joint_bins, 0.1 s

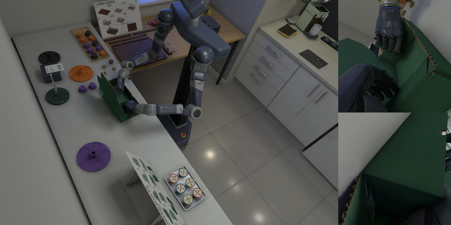R joints 58 13 -75 94 46 -37 -111, 554 -72 39, 88 -3 -47, 0 100 -5, 0, tips 18 37 106, 19 51 108, 7 44 63, -10 42 56, -22 42 51. L joints 55 40 -68 86 79 -64 -80, 527 131 62, 39 -19 -90, -8 97 -24, 47, tips 16 -16 125, 21 -78 126, 4 -78 126, -12 -79 121, -28 -81 109. Torso joints 633. Base. Camera 964 964 1334, -43 -44 -79, -84 52 16

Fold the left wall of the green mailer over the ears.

128 128 128 128 128 128 128 0 128 128 128 128 128 128 128 128 128 128 128 128 128 128 128 128 128 127 129 126 128 129 121 128 128 128 128 128 128 128 130 128 128 130 128 128 130 128 128 128 128 128
